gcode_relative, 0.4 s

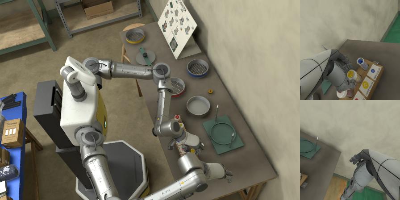R 622 -451 302, 0 0 -100, 100 0 0, 104, tips 9 -10 133, 25 112 135, 7 113 135, -11 113 131. L 574 -223 100, 0 1 -100, -97 26 0, 36, tips 14 -24 133, 25 -76 136, 6 -77 135, -11 -46 61. Base. Camera 428 -920 1597, -2 58 -81, 99 -10 -10

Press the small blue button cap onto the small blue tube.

T2 G91 G1 X21.5 Y22.9 Z34.0 A-0.3 B-0.2 C-13.0 S47.0
T2 M100 (thumb) 0.0 3.1 1.0
T2 M100 (index) -0.5 -3.5 0.0
T2 M100 (middle) 1.1 -2.9 0.0
T2 M100 (ring) 1.1 0.5 5.2
